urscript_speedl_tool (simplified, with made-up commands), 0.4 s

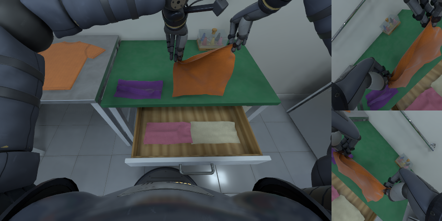R 236 250 423, 4 99 -15, -23 16 96, 0, tips 12 44 123, 21 49 125, 6 51 126, -13 47 122, -27 49 109. L 48 286 415, -3 99 -15, -20 -15 -97, 0, tips 19 -50 119, 22 -56 127, 5 -39 121, -12 -47 122, -28 -83 110. Base. Head 0 57. Camera 1264, 0 84 54, 100 0 0

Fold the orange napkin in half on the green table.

right: speedl(in_tool([-0.010, 0.061, 0.060, 0.05, 0.00, 0.00]), a=5)
right: rq_move(255)
right: set_thumb([0.000, 0.000, 0.000])
right: set_index([0.000, 0.000, 0.000])
right: set_middle([0.000, 0.000, 0.000])
right: set_ring([0.000, 0.000, 0.000])
right: set_little([0.000, 0.000, 0.000])
left: speedl(in_tool([-0.015, -0.045, 0.044, -0.05, -0.01, 0.00]), a=5)
left: rq_move(255)
left: set_thumb([0.000, 0.000, 0.000])
left: set_index([0.000, 0.000, 0.000])
left: set_middle([0.000, 0.000, 0.000])
left: set_ring([0.000, 0.000, 0.000])
left: set_little([0.000, 0.000, 0.000])
set_base([0.000, 0.000, 0.000])
set_head([0.00, 0.00])
